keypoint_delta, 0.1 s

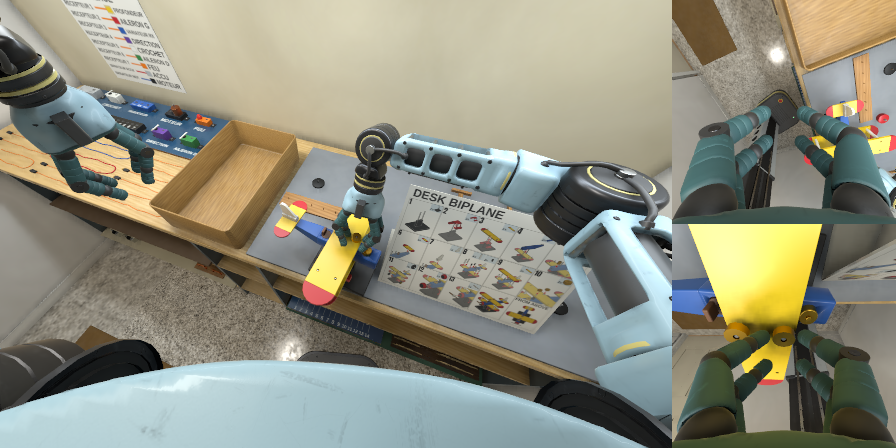R 45 482 266, -14 92 -37, 94 0 -35, 28, tips 19 -22 131, 19 22 131, -19 22 131, -19 -21 131. L -330 276 262, 0 100 0, 66 0 75, 26, tips 19 21 131, 19 -21 131, -19 -21 131, -19 21 131. Base. Head 5 57. Camera 693, 0 84 54, 100 0 0

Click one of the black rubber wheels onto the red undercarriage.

R500492499496501502504501499t500500500i500500500m500501500r500500500 L500500500503500504497500497t500501500i500500500m500500500r500500500 B500500500
